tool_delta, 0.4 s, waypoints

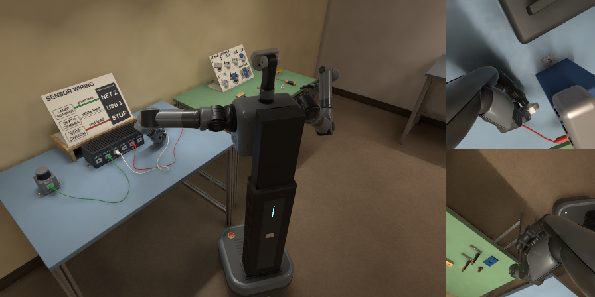R 515 871 1779, -83 27 50, 17 96 -24, 26, tips 17 25 124, 25 68 125, 6 68 125, -13 41 66. L -374 1046 1556, 52 21 83, 8 -98 20, 6, tips 18 -34 123, 24 -56 125, 6 -56 124, -14 -43 56. Base. Camera 1091, 0 60 80, 100 0 0

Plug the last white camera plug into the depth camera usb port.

R500500500500500500499t500500501i500500500m500500500r500500500 L513500502500501500494t505472488i499518492m500509496r500500500 B500500500
